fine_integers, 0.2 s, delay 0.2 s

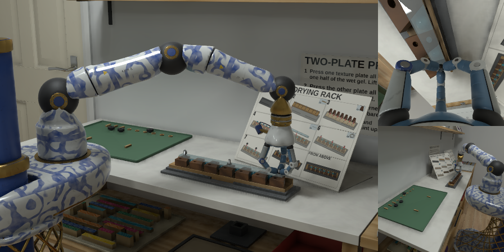R 423 -514 57, 0 0 -100, 65 -76 0, 10, tips 0 -13 132, 11 6 132, -11 6 133. Base. Camera -942 -1125 597, 80 54 -26, 56 -83 -1
42321,-51440,5707,29452,10875,-81,983,0,-1261,13245,1130,637,13241,-1147,646,13255,0,0,0

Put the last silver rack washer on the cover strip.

42331,-51448,5705,29451,10875,-82,1612,0,-1628,13251,1381,748,13252,-1402,756,13267,-2,-20,4
